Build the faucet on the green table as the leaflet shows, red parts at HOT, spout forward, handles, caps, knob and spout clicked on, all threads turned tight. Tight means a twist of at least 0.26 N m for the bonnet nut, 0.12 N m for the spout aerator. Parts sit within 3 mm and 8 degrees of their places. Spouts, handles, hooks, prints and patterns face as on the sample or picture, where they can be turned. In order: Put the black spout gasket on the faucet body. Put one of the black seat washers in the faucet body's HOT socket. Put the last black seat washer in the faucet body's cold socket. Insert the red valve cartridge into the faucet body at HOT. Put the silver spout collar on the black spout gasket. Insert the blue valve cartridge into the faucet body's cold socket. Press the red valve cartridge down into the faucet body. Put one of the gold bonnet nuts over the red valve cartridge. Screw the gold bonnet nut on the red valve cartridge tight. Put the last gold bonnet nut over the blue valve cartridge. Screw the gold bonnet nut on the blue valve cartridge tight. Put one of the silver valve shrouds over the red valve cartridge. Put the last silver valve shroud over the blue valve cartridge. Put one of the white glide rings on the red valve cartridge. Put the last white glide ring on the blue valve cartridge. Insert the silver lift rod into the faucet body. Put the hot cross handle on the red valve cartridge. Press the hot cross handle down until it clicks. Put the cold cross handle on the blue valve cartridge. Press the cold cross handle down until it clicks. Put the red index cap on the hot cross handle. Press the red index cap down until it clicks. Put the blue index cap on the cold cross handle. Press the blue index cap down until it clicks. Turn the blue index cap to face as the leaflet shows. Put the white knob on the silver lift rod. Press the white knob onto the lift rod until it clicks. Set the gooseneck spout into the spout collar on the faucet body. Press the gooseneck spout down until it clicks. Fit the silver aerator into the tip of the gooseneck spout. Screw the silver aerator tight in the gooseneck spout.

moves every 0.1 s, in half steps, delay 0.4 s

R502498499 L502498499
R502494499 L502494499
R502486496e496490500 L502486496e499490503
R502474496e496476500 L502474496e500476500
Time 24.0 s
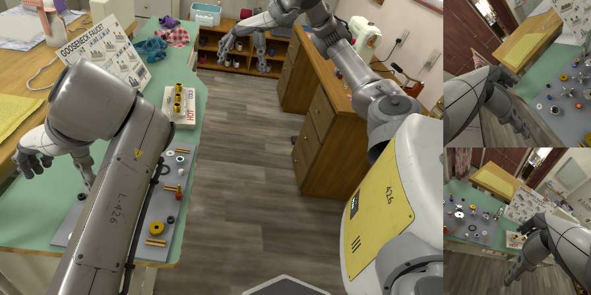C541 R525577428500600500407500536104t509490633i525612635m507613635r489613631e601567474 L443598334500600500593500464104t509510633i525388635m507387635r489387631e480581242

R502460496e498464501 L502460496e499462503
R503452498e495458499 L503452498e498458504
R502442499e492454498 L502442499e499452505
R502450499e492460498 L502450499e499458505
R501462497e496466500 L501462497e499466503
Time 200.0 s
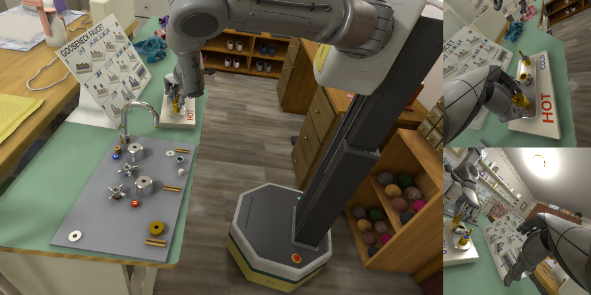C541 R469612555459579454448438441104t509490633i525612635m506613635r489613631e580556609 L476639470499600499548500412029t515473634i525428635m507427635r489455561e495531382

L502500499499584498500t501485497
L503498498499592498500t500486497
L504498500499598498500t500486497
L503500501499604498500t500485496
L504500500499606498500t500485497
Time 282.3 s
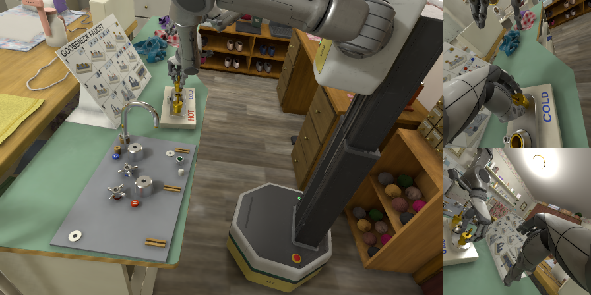C541 R469612555459579454448438441104t509490633i525612635m506613635r489613631e580556609 L474640508500600500550500413027t515471633i526428635m506426635r489454561e492530420

L502498499500538500500t504458480i497524491
L503496498500526500500t503458480
Lt503457480m500519492
Lt503457480
Lt503457480
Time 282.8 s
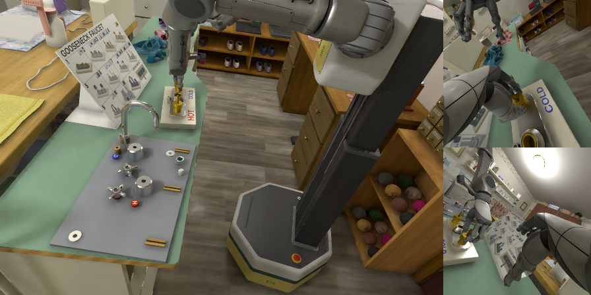C541 R469612555459579454448438441104t509490633i525612635m506613635r489613631e580556609 L474640507499600500518500402027t515471633i525427635m504428634r489454561e491533417

L504496500499502498500t503457480
L504496500499512498500t503457480
L504496500500522500500t503457480
L504496500500526500500t503457480
L504496500500524500500t503457480
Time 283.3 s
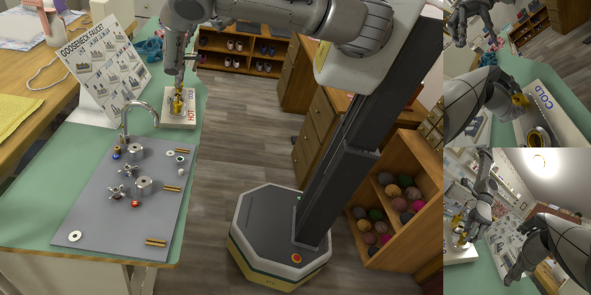C541 R469612555459579454448438441104t509490633i525612635m506613635r489613631e580556609 L474640508500600500507500400027t515471634i525428635m505428634r489454561e491534417

L503496498500518500500t502457480
L502496499t502457480m501520491
Lt502458480m501521491
Lt502458480i497523492
Lt500467487i498517494m501516493
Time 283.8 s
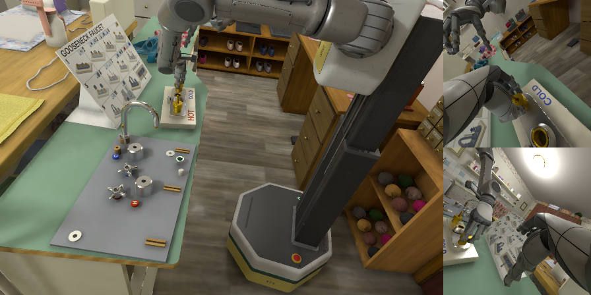C541 R469612555459579454448438441104t509490633i525612635m506613635r489613631e580556609 L474640507500600500489500401027t515471633i526428635m504427635r489454561e491535418

Lt500488497i499506498m501506498
Lt500501500i499499500m501500500
Li499499500m501499500
Li499499500m500499500
Lt500499500i500499500m500499500
Lt500501499i500497500m500497500
Lt499505499i500493500m500494500r500501503
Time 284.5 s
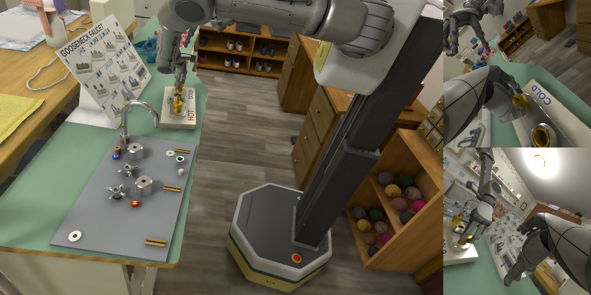C541 R469612555459579454448438441104t509490633i525612635m506613635r489613631e580556609 L474640508500600500488500401031t515474634i526428635m504426635r489454561e491535418

Lt499504500i500494500m501496500r500502506
Lt500502501i500498500m502498500r500503507
Lt500499501m502501500r500501506
Lr500500504
Lr500500503
hold
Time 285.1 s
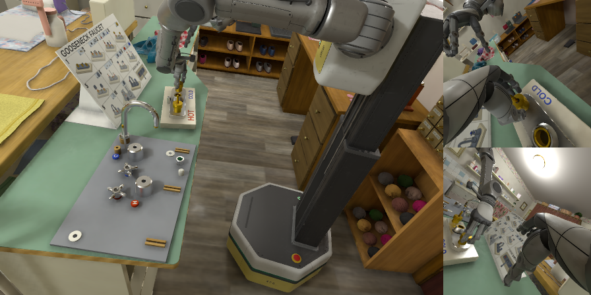C541 R469612555459579454448438441104t509490633i525612635m506613635r489613631e580556609 L474640508500600500487500401042t514478633i526421635m505420635r489455564e491535419

hold
hold
L502476499t499503500i500496500m500496500
L502450496t499507500i500493500m500493500
L505428481t499508500i500491500m500492500
L509424460t499506500
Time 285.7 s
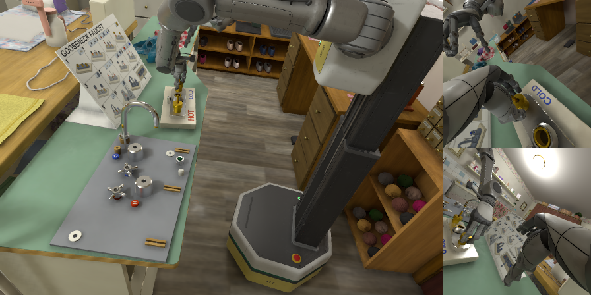C541 R469612555459579454448438441104t509490633i525612635m506613635r489613631e580556609 L474640508500600500487500401040t514478634i526422635m507421635r489457571e491535419

L515442422500496500500m500497500
L521466388499492498500
L524484370499492498500
L525492368499494498500
L524494366499494498500
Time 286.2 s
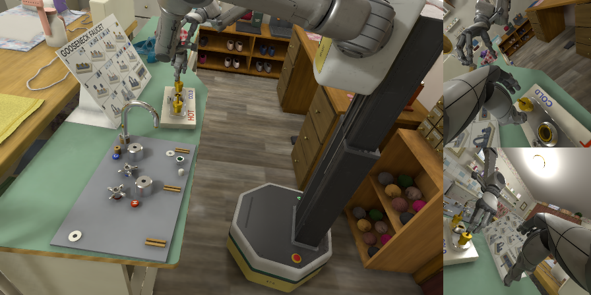C541 R469612555459579454448438441104t509490633i525612635m506613635r489613631e580556609 L475627504499600500487500401056t513485634i526412635m507413635r489457571e492523414

L522494367499494498500
L517496365499492498500
L510496365499492498500
L500498364499494498500e555504399
L493500365499494498500e559510403
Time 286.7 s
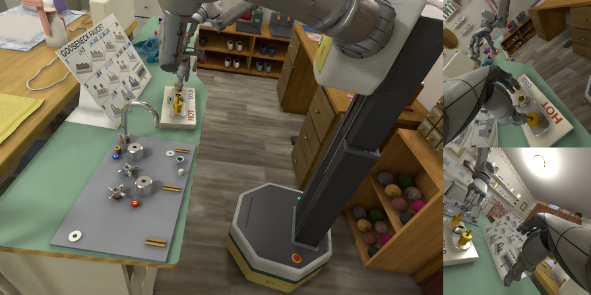C541 R469612555459579454448438441104t509490633i525612635m506613635r489613631e580556609 L481621468500600500495500400058t512486634i526412635m507412635r489457571e500514377

L485502366499494498500e562522408
L479504369499494498500e564536412
L469504367497492499500e561536425
L465504368497492499500e551526445
L461504372497492499500
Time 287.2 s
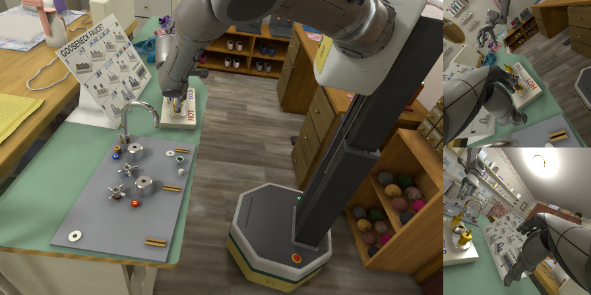C541 R469612555459579454448438441104t509490633i525612635m506613635r489613631e580556609 L482620436500600501501501400058t512486634i526412635m507412635r489457571e512514353

L458506376498492501500
L459508381500492500500
L464516389499494498500
L474536420498496501500
L487556457
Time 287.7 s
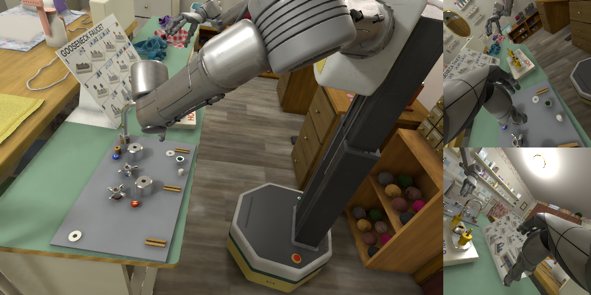C541 R469612555459579454448438441104t509490633i525612635m506613635r489613631e580556609 L473621401500600501508500400058t512486634i526412635m507412635r489457571e529522334

L495554484
L501540497
L503520501
hold
hold
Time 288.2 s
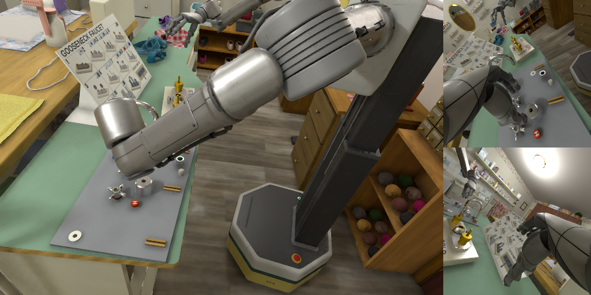C541 R469612555459579454448438441104t509490633i525612635m506613635r489613631e580556609 L464629377500600501512501401058t512486634i526412635m507412635r489457571e530528331

hold
L503498501
hold
L504498502
L503498505
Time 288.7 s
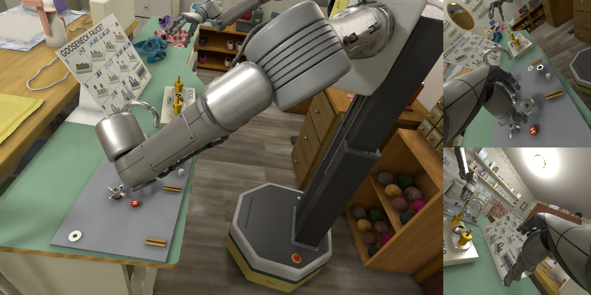C541 R469612555459579454448438441104t509490633i525612635m506613635r489613631e580556609 L464635376500600500512500401058t512486634i526412635m507412635r489457571e529532332

L503498505
hold
hold
L502516499
L499536498
L499548498499500498500
